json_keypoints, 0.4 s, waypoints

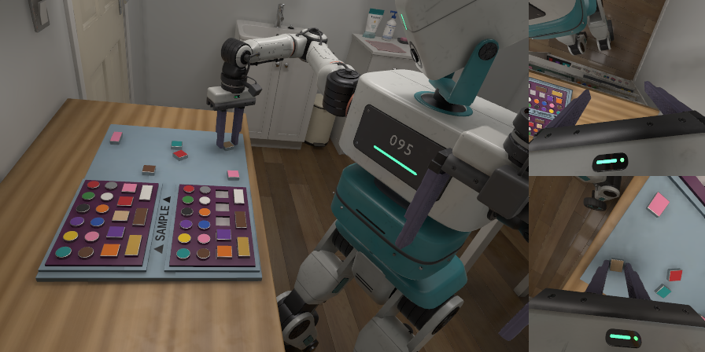R 217 -470 34, 0 0 -100, 100 2 0, 38. L 320 220 264, 0 0 -100, 0 100 0, 128. Base. Camera 690 287 562, -53 -62 -58, -82 55 15
{"right": {"points": [217.6, -470.2, 153.8, 188.4, -470.8, 33.9, 246.5, -469.5, 33.8]}, "left": {"points": [320.2, 219.7, 384.1, 320.2, 293.7, 264.0, 320.2, 145.7, 264.1]}, "base": [0.0, 0.0, 0.000]}

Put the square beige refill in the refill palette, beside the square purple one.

{"right": {"points": [217.0, -469.8, 151.2, 196.4, -470.3, 31.2, 237.5, -469.4, 31.2]}, "left": {"points": [320.5, 220.0, 383.9, 320.5, 293.9, 263.8, 320.5, 145.9, 263.9]}, "base": [0.2, 0.0, 0.000]}
